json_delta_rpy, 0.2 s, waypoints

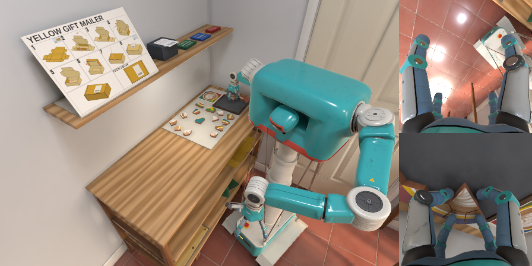R -245 -640 858, -10 -18 -98, 21 -97 16, 52, tips 0 -33 123, 32 0 123, 0 32 123, -32 0 123. L 461 139 952, 0 0 -100, 0 -100 0, 126, tips 0 73 123, 73 0 123, 0 -73 123, -73 0 123. Base. Camera 851 364 1797, -45 -60 -66, -77 63 -5

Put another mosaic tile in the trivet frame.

{"right": {"position": {"x": 0.3, "y": 0.2, "z": 0.2}, "thumb": {"thumb_x": 0.0, "thumb_y": 1.0, "thumb_z": 0.0}, "index": {"index_x": 1.1, "index_y": 0.0, "index_z": -0.1}, "middle": {"middle_x": 0.0, "middle_y": 1.0, "middle_z": -0.5}, "ring": {"ring_x": -0.8, "ring_y": 0.0, "ring_z": -0.1}}}
